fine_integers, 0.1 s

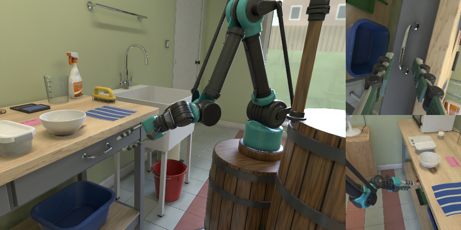R 242 590 107, 39 76 -53, 38 39 84, 32. Camera -598 694 465, 91 -32 -28, -32 -95 5
24181,59013,10664,8226,24912,14428,3190

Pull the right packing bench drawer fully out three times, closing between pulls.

25103,60883,9357,8224,24914,14428,3189
